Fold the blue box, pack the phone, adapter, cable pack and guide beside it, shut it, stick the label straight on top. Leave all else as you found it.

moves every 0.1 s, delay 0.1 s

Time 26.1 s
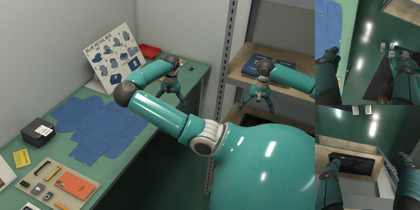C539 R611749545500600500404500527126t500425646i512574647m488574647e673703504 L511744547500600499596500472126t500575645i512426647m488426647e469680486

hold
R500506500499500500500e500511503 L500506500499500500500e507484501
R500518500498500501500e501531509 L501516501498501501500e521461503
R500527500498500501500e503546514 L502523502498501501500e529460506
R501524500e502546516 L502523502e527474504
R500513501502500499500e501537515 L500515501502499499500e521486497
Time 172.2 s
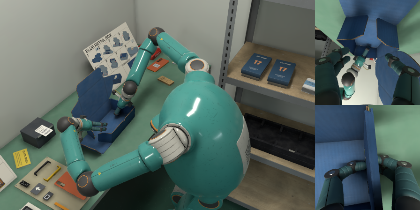C539 R443798600467590528549491586004t500490627i512511631m488512630e497699632 L422773547538562569409509541084t500551646i512450647m488450647e433750442

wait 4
L501500501
hold
L500500500
hold
Rt500515488i500484491m500489494 L500501500
Rt500512491i500487493m500492496 L500506501
Rt500510493i500489495m500493497 L501512503
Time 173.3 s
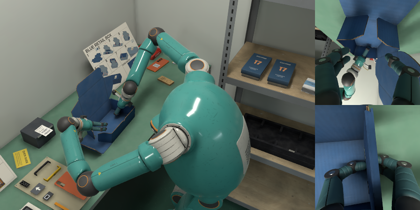C539 R443798600467590528549491586004t500490627i512511631m488512630e497699632 L422773547538562569409509541084t500551646i512450647m488450647e433750442

Rt500509494i500490496m500495498 L501513502
Rt500508495i500491496m500496498 L501511501t500494500i500504500m500503500e505509502
Rt500507495i500492496 L500508501t500493499i500511493m500511493e504507502
Rt500506496i500492497m500497499 L500504501500499499500t500494499
Ri500493497 L500503501t500498500i500506496m500506497
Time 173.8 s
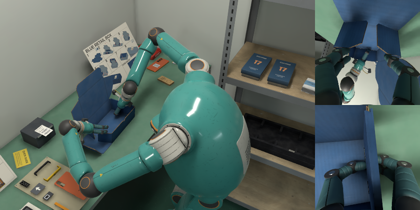C539 R443798600468590528550491586005t500490627i512512632m488513630e497699632 L423778548538562569409510541076t500547646i512454646m488454646e435754443

L501502501i500501498m500502498
Rt500505496 L501503502499500499500t500499499
L502503503t500495494m500501498
L502503504500499499500t500498500i500501500m500501500
L501503503t500495500i500504499m500503499
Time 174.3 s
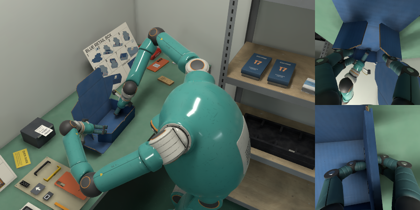C539 R443798601468590529550490586005t500490627i512512632m488513630e497699632 L423780549538562569409511540065t500543644i512461640m488461641e435754444

Ri500494498m500498499 L501502502t500492501i500507499m500506499
Lt500491499m500506499
L500502501499500499500
Rt500505497 L500501500t500497498
Lt500499499
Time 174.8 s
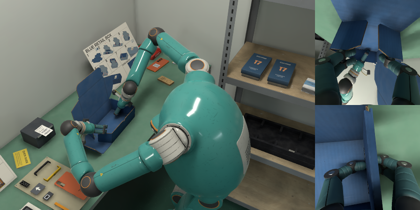C539 R443798601468590529550490586005t500490627i512512632m488513630e497699632 L424780550538561569409512539050t500534643i512467639m488467640e435755444

Lt500506497i500493501m500494501
Lt500508496
L500501500t500510496m500494500
Lt500508497
Li500498500
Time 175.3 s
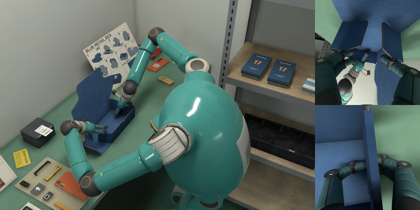C539 R443798601468590529550490586005t500490627i512512632m488513630e497699632 L424781550538562569409512539061t500540639i512462640m488462640e435755444

Lt500502499
hold
Lt500499500
L500499500t500502507i500493506m500495507
L499492499t500512509i500488506m500490506
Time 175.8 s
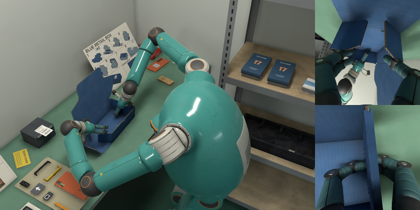C539 R443798601468590529550490586005t500490627i512512632m488513630e497699632 L424781550538562569409513539066t500544637i512461640m488461640e435755444

L497486497t500522508i500480505m500479505
L497487495501500501500t500517504i500484502
L497492495501501501500t500509500
L498496496500501501500t500501499m500495500
L499498498500501501500
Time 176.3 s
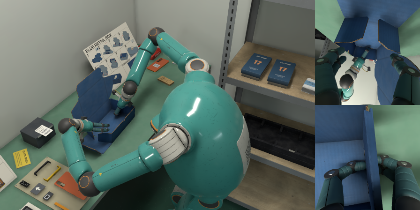C539 R443798601468590529550490586005t500490627i512512632m488513630e497699632 L422775548538561569409511540107t500564646i512439647m488440646e434752443

Lt500499500
hold
L500500500501500501500
L500500500501501501500
hold
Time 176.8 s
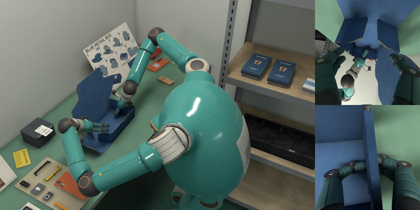C539 R443798601468590529550490586005t500490627i512512632m488513630e497699632 L422775548537561569409509541107t500563646i512439647m488439646e434752442

hold
L500501500500500501500
hold
L500503500
L500506500500501500500
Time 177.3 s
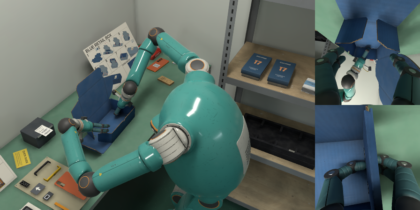C539 R443798601468590529550490586005t500490627i512512632m488513630e497699632 L422775548537562569409508542107t500563646i512439647m488439646e434752442

L500509500
L500509500t500495500i500505500m500506500
L500506500t500490500i500510500
L500506500t500490500
L499505500500499500500t500498500i500506500m500506500
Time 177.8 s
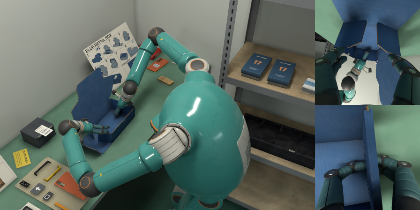C539 R443798601468590529550490586005t500490627i512512632m488513630e497699632 L423778548538561569410509542098t500557646i512441646m488443646e435753443

L498504499t500501500i500506500m500505500
L499502499t500502500i500503500
L499502500499500500500t500499500
Lt500497500
Lt500493501i500507501m500507501
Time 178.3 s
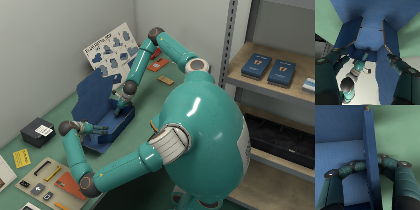C539 R443798601468590529550490586005t500490627i512512632m488513630e497699632 L422779548538562569410509542090t500555646i512448646m488448646e435754443

L500501499500499499500t500481500i500516500m500516500
Lt500475498i500521499m500521499
L500500500500500500500t500483498i500512499m500511499
Lt500497499i500501500m500500501
Lt500520501i500484501m500483501
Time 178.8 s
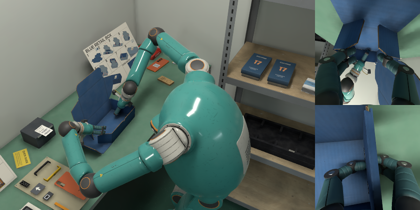C539 R443798601468590529550490586005t500490627i512512632m488513630e497699632 L422779548538562569409510541049t500532645i512465646m488466646e435754443

Lt500520501
Lt500518500i500485500
Lt500511499i500491499
R500500500 Lt500508499i500493499
hold
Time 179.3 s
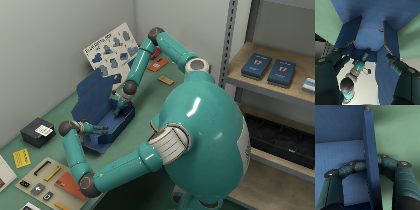C539 R443798601468590529550490586005t500490627i512512632m488513630e497699632 L422779548538562569409510541088t500554645i512448647m488449647e435754443

Lt500502500
Li500499500
Lt500499500
L500500500t500498500
L500494500499499501500i500501500
L500486499497499502500t500497500i500502500
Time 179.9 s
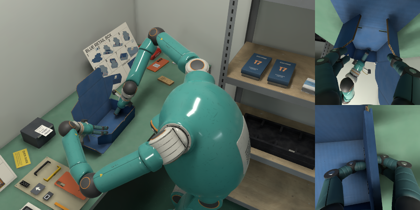C539 R443798601468590529550490586006t500490627i512512632m488513630e497699632 L422779548538562569409510541091t500556645i512446646m488449647e435754443

L496486491495499503500i500503500
L491491482494500503500t500497500
L488500478496500502500
L489508481497500501500
L494515489
